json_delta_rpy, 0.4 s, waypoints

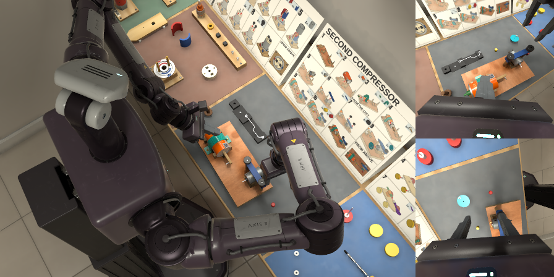R 429 -118 124, -6 -3 -100, -99 12 6, 64. L 341 101 132, 56 -31 -77, -49 -87 0, 0. Base. Camera 99 -461 1516, 14 37 -92, 87 -49 -7

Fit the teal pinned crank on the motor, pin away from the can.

{"right": {"position": {"x": 24.2, "y": -8.0, "z": -5.0}, "rotation": {"roll": 2.9, "pitch": 2.0, "yaw": 39.3}}, "left": {"position": {"x": 0.2, "y": -0.2, "z": -1.1}}, "base": {"forward": 0.0, "left": -0.2, "turn_left": 0.0}}
